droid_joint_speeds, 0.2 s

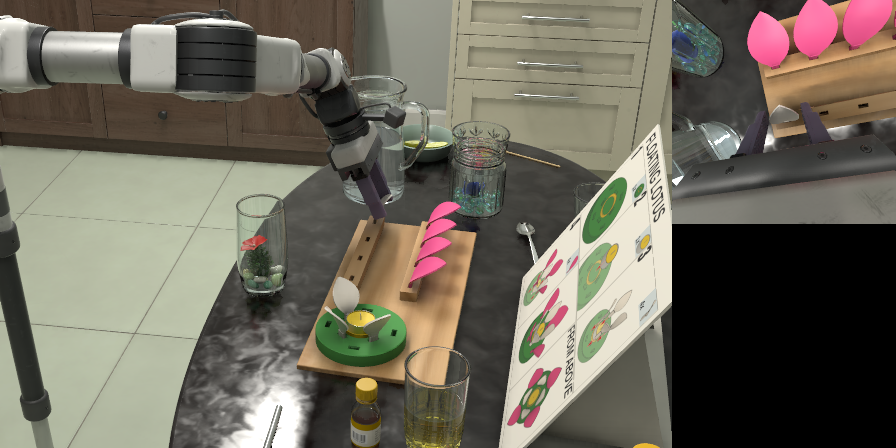R joints -11 94 -111 93 -112 70 -83, 635 461 59, 39 10 -91, 25 -97 0, 46. Torso joints 637. Camera 1177 -743 742, -40 78 -48, 89 46 0

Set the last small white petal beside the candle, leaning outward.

[0.00, 0.00, 0.00, 0.00, 0.00, 0.00, 0.00, 0.69, 0.000]
